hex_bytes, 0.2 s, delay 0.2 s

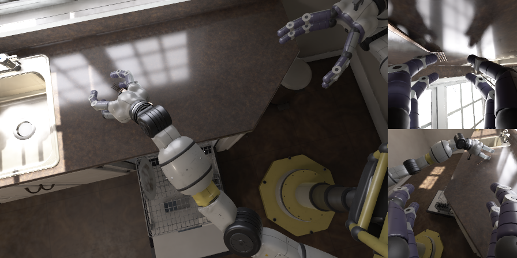R 392 759 429, -75 40 -53, -50 18 84, 202, tips 29 -117 235, 29 116 235, -29 116 235, -29 -116 235. L -352 931 375, -67 51 54, -65 -6 -75, 81, tips 29 53 235, 29 -53 235, -29 -53 234, -29 53 235. Camera 1892, 0 98 22, 100 0 0

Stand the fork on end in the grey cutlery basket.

7FF7FF7FD80080080000080080080080080080080080080080080080090192F6B393B8898D49A2800800800800800800800800800800800800
